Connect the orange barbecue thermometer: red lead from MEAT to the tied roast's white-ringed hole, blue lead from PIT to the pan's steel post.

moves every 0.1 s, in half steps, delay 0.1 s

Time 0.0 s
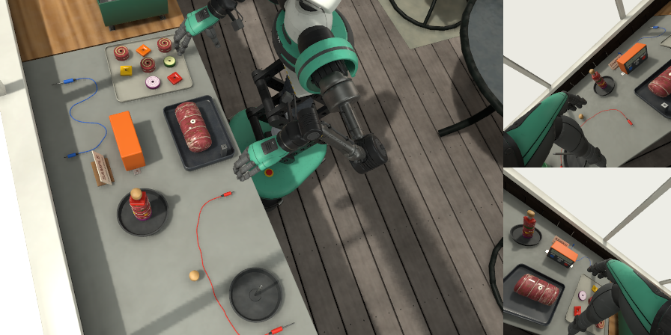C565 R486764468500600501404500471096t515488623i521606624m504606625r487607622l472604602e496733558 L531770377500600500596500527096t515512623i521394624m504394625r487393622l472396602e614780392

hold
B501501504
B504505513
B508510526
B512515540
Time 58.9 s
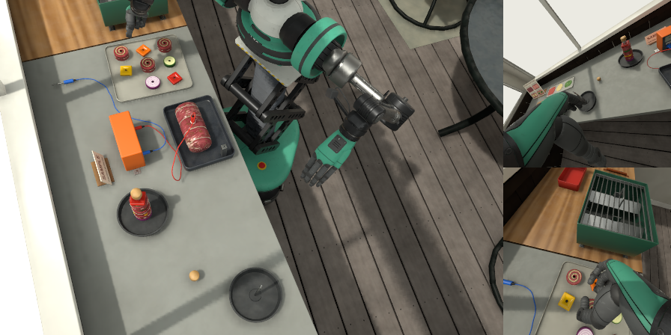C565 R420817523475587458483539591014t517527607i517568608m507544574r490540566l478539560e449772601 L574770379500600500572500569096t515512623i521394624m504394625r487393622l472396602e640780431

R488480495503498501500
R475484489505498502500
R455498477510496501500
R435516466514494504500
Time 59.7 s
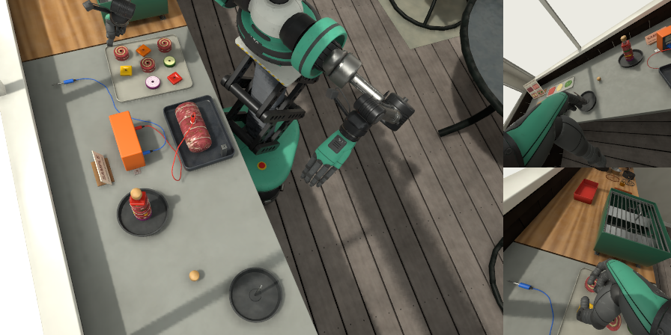C565 R401820513475592469476525594014t517527607i517567608m507544574r490540566l478539560e440772585 L574770379500600500572500569096t515512623i521394624m504394625r487393622l472396602e641780431

R396558446521490509500e477508398
R399558447521490509500
R413558455517490506500
R429558464515492506500
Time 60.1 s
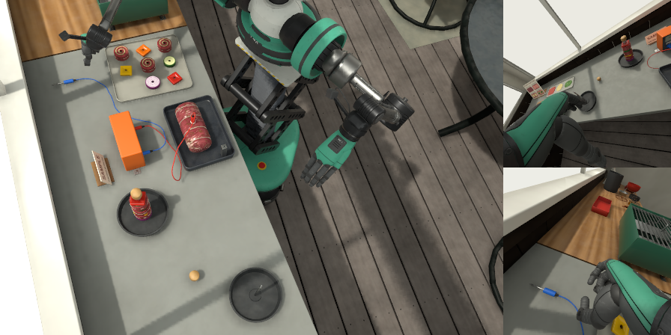C565 R380833502473595482468509594014t517527607i517567608m507544574r490540566l478539560e435774563 L574770379500600500572500569096t515512623i521394624m504394625r487393622l472396602e640780431

R452552476510496506500
R473544485505498504500
R488532495502498503500
R497520499
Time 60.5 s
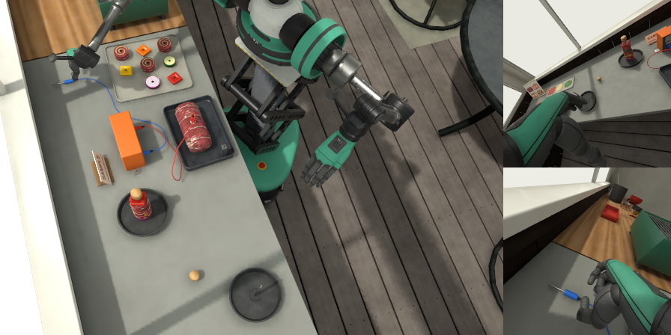C565 R369844497472595489464500593014t517527607i517567608m507544574r490540566l478539560e436779549 L574770378500600500572500569096t515512623i521394624m504394625r487393622l472396602e640780431

R500510500
hold
R500500500
hold
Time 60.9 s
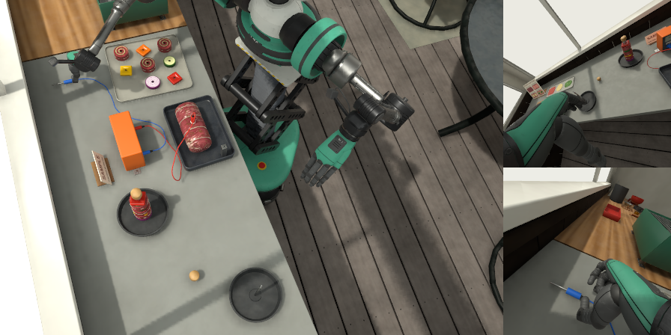C565 R368846497471595489464500593014t517527607i517567608m507544574r490540566l478539560e436780548 L574770379500600500572500569096t515512623i521394624m504394625r487393622l472396602e640780431

hold
R495506498
R487514493
R482526489499500498500
R479532487
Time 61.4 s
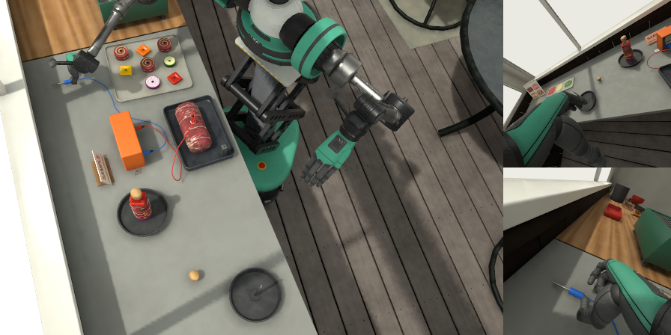C565 R367848496471595489464500593014t517527607i517567608m507544574r490540566l478539560e436781546 L574770379500600500572500569096t515512623i521394624m504394625r487393622l472396602e640780431

R482536489
R489532492
R495524498
R498514501
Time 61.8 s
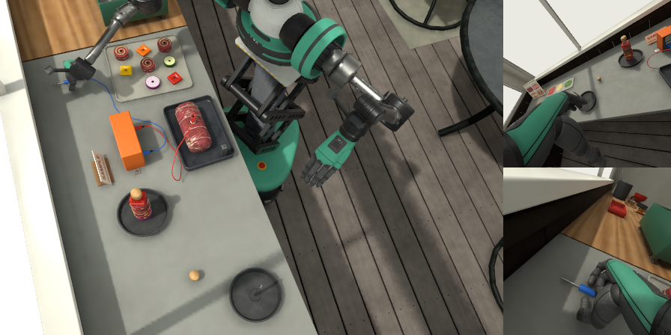C565 R364856494472595489464500593014t517527607i517567608m507544574r490540566l478539560e439785539 L574770378500600500572500569096t515512623i521394624m504394625r487393622l472396602e640780431

R500506500
hold
Rm499500501
Rm499500502
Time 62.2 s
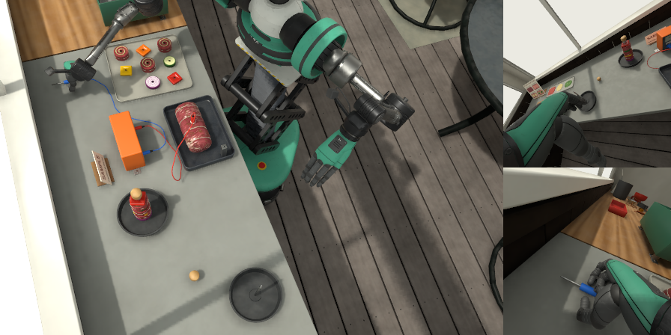C565 R363856494471595489464500593013t517527607i517567608m507544573r490540566l478539560e439786538 L574770379500600500572500569096t515512623i521394624m504394625r487393622l472396602e640780431

hold
R500504500
Rt500503500i500497500m500500502
Rt501505500i501495500
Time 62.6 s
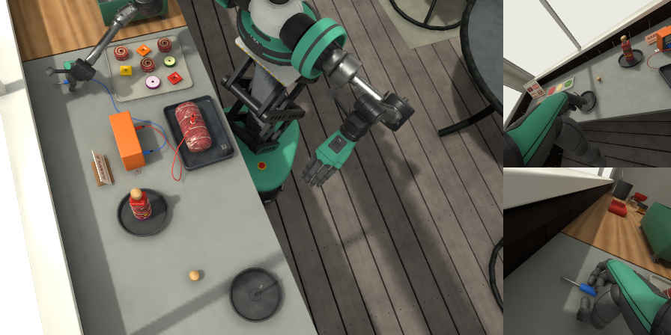C565 R363856494472595489464500593013t517527607i517567608m506543573r490540566l478539560e439786538 L574770379500600500572500569096t515512623i521394624m504394625r487393622l472396602e640780431

Rm500500501
Ri500495500
Rt500502500i500495500
Ri501495500
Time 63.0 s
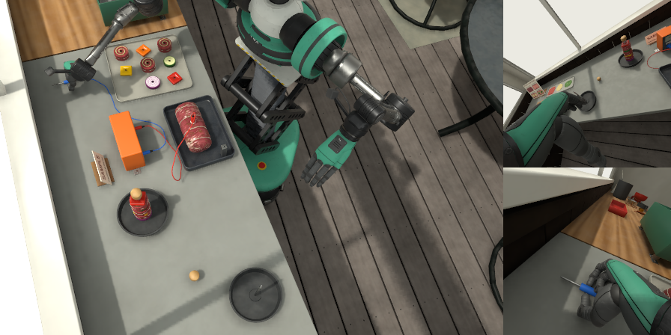C565 R363856494471595489464500593006t518532607i518562608m506543573r490540566l478539560e439786538 L574770379500600500572500569096t515512623i521394624m504394625r487393622l472396602e640780431

Rt500502500i500500499
Rt500503500i500501500
Rt500503498i500495498
Rt501511493i502486493m500501499r500500498l501500498
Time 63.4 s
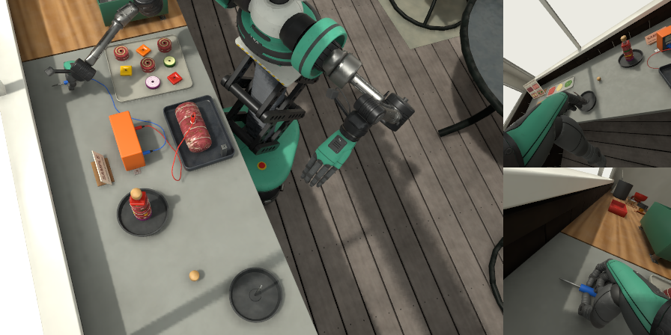C565 R363856494471595489464500593003t518534607i518561608m506543573r490540566l478539560e439786538 L574770379500600500572500569096t515512623i521394624m504394625r487393622l472396602e640780431

Rt502518488i504480487m500500497r500500497
Rt503520487i505480486l501500497
R500500500t503521488i505481488m500500497r500500497
R500492500i504481488m500500497r500500497l501500498 L505502502505504504500
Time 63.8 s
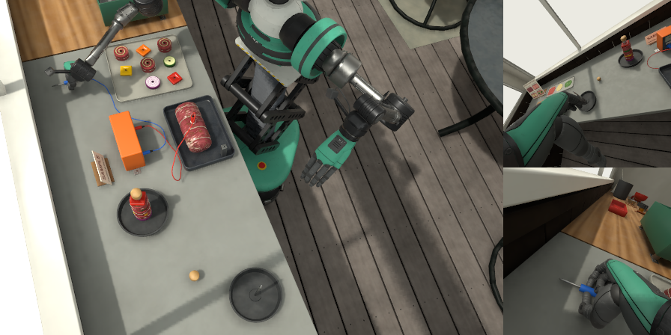C565 R363857494472595489464500593000t518535605i519557606m506543570r490540563l479539557e439786538 L574770379500600500572500569096t515512623i521394624m504394625r487393622l472396602e640780431

R501480502t502518489i504482489m500500497l500500498 L514506504509508509500
R504466500497500499500t501514492i503485492m500500497r500500497l500500498 L525510507519512514500
R508456498495498498500t501510495i502489495m500500497l500500498 L533514509528518521500
R521448493487494493500t501508496i502491496m500500497r500501497l500501498 L541520511535524529500
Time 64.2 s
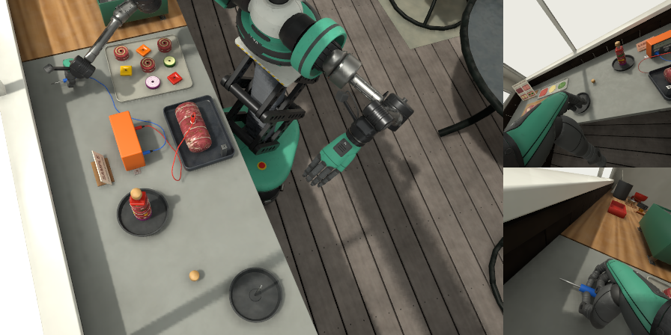C565 R364852494472595487463502593000t518535606i519557607m506543566r490540560l479540555e438784540 L577772380493599510577499564096t515512623i521394624m504394625r487393622l472396602e641782432

R537444484478488489500i502490495m500501497r500501497l500501498 L546522513538526531500
R556444478466484485500t501510495i502489494l500501498 L545522514537524530500
R571446471456480479500t501512493i502487492r500501498l500501498 L536518512531522526500
R581448468449480474500t502515492i503485491m500501500 L525512509522516520500
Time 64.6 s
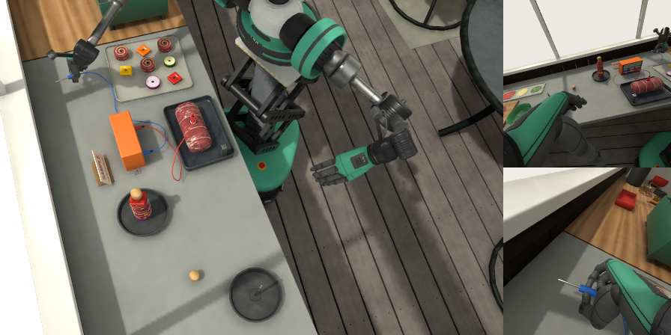C565 R373841489482593468456522587001t518535606i518557608m506544563r490541557l478541552e435779553 L585776384476590538587502550096t515512623i521394624m504394625r487393622l472396602e642787435

R585448464445480471500t502517490i503484489r500502499l500501499 L517508506515510510500
R587448463446482469500t503519489i504482488 L508504502507504505500
R590448463445486467500t503521487i504480486
R590450463445490464500r499501500
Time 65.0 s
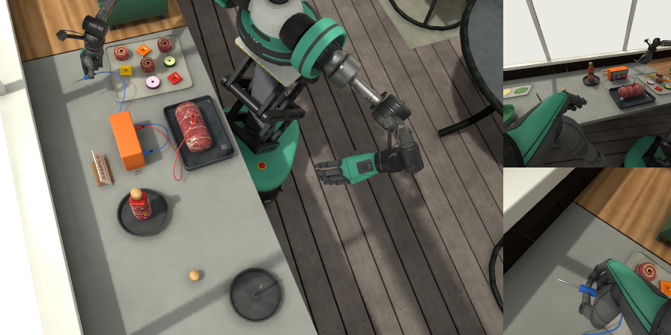C565 R392830481506575434455561566001t518535606i519557607m506545563r490543556l478542551e436777571 L588777385472584547590505544096t515512623i521394624m504394625r487393622l472396602e642789435

R589450462448492460500i504481486
R588450460449494458500
R588452457450498457500e512500534 L500500500
R586454454452502456500
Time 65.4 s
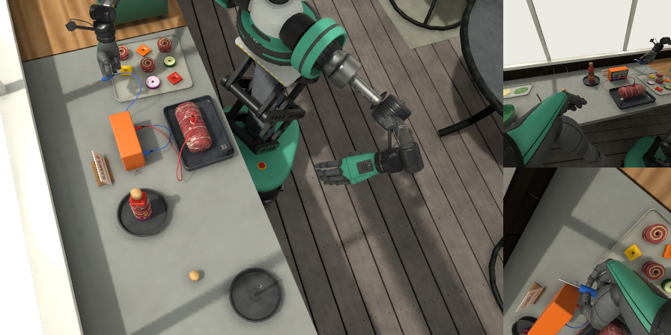C565 R412818472525542413475590536001t518535606i519557607m506545563r490543556l478542551e439778582 L588777385472584547590505544096t515512623i521394624m504394625r487393622l472396602e642789435

R584456450455504452500
R584460446457506448500
R581462441461508446500
R580466434465512446500
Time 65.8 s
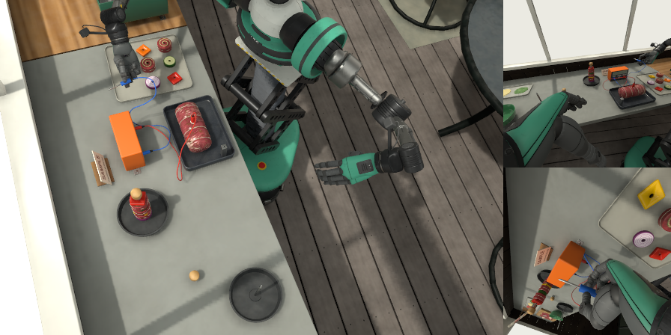C565 R430808461529504404509599507001t518535606i519557607m506545563r490543556l478542551e441779585 L588777385472584547590505544096t515512623i521394624m504394625r487393622l472396602e642789435

R580468430467514445500
R581470427470516443500
R580472425475518443500
R581472424481520442500e489524449
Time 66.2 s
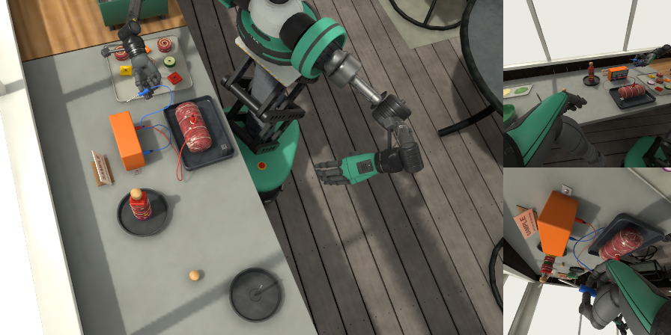C565 R446800446514474404545587483001t518535606i519557607m506545563r490543556l478542551e440785581 L588777385472584547590505544096t515512623i521394624m504394625r487393622l472396602e642789435

R582472422485522440500e487514436
R584470421489522440500e484494422
R587472421491522439500e484470406
R589478429496524440500e488454397
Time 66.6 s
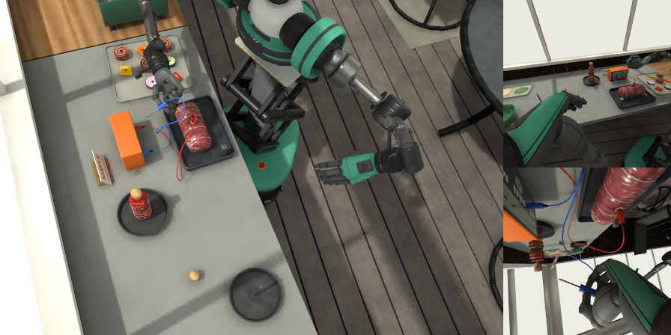C565 R462793430486465407573559466001t518535606i519557607m506545563r490543556l478542551e437788568 L588777385472584547590505544096t515512623i521394624m504394625r487393622l472396602e642789435

R592490439502524439500e497460392
R596512458509526442500 Le503496501
R600526474513526442500
R604540492517524445500
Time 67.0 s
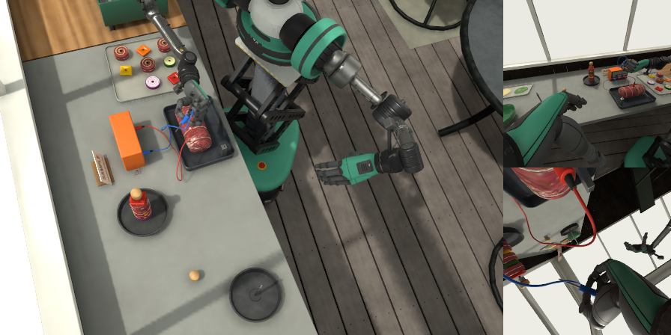C565 R480793420457479412584527453001t518535606i519557607m506545563r490543556l478542551e436780546 L588777385472584547590505544096t515512623i521394624m504394625r487393622l472396602e643788435

R606550505522522449500
R598554511521520456500t504519489i504482488
R585554512521518463500t503514492i503486491m500500499r500501499l500500499
R562554509517512472500t502510495i502489494m500501498r500501498l500501499e535538453
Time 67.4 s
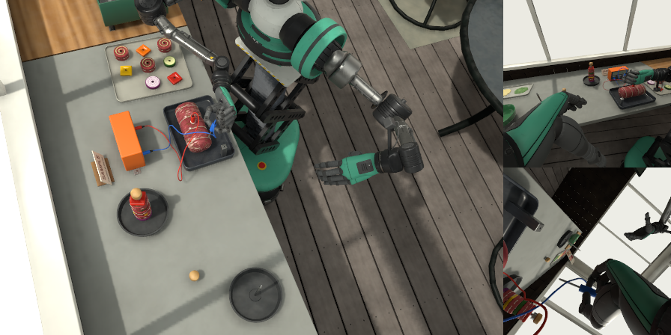C565 R500804421441510420581505442001t518535606i519557607m506545563r490543556l478542551e443787528 L588777385472584547590505544096t515512623i521394624m504394625r487393622l472396602e643788436

R542548506511508482500t501509496i502491495m500500499r500500499e526528469
R521542504506504490500t501509496
R506536503l501499501
R500524500
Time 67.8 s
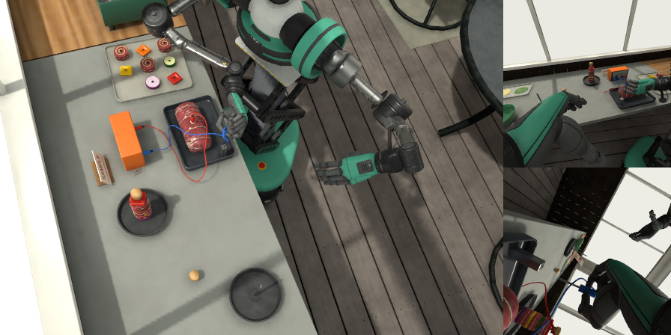C565 R508814422439522424578500437002t519534606i519557608m506545562r490543555l478543550e449794521 L588777385472584547590505544096t515512623i521394624m504394625r487393622l472396602e643788436

R499516498
R500508500
hold
hold
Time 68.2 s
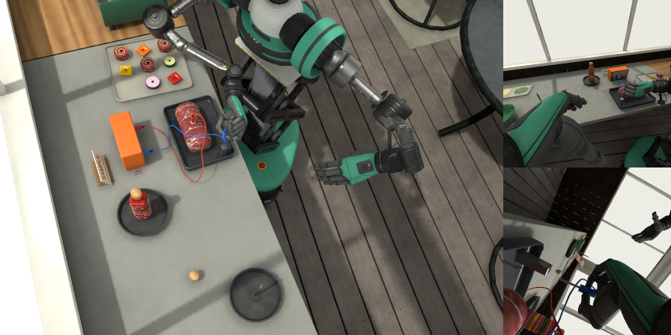C565 R508818422439523424578500438002t519534606i519557608m506545562r490543555l478542551e449796522 L588777385472584547590505544096t515512623i521394624m504394625r487393622l472396602e643788436

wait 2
R500502500501500497500
R500506500502500495500
R501512502503500494500
R502516503504500491500
